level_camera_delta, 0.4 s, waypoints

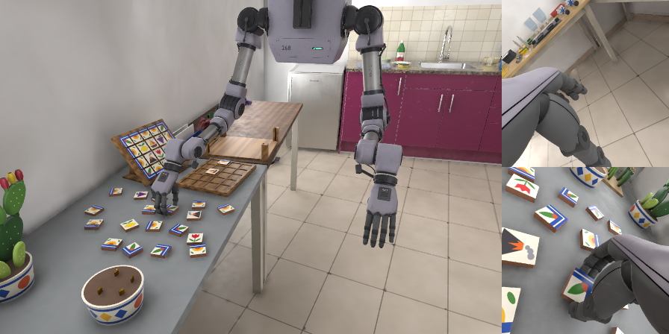R -313 661 1102, 0 100 0, -42 0 -91, 46, tips 15 16 125, 23 77 125, 5 77 125, -11 40 66, -27 37 60. L 343 593 843, 0 100 0, 39 0 92, 96, tips 15 12 123, 26 -105 124, 5 -106 125, -16 -106 122, -40 -102 103. Base. Camera 676, -1 41 91, 100 2 0

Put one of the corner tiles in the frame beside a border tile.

R501488501500500500483t500513498i500495499m500495498r500500497l500500497 L500500500 B500500500
